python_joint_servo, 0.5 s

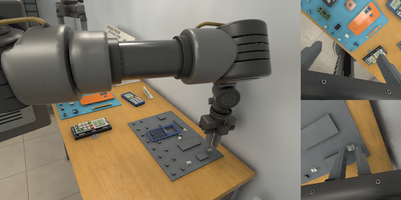R joints 96 33 -125 76 -60 12 -110, 593 -350 888, 0 0 -100, 91 -42 0, 19. L joints 142 40 -117 134 -70 34 -157, 381 264 1172, 0 0 -100, 39 -92 0, 110. Torso joints 776. Base. Camera 48 -606 1384, 58 64 -51, 76 -65 5
right.servo_j([1.677, 0.569, -2.184, 1.332, -1.050, 0.214, -1.920])
right.gripper.move(0.019)
left.servo_j([2.480, 0.699, -2.036, 2.338, -1.214, 0.595, -2.732])
left.gripper.move(0.110)
torso.move(0.776)
base.move(0.000, 0.000, 0.000)

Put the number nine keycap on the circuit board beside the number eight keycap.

right.servo_j([1.654, 0.564, -2.193, 1.318, -1.026, 0.208, -1.956])
left.servo_j([2.481, 0.698, -2.036, 2.337, -1.214, 0.595, -2.733])
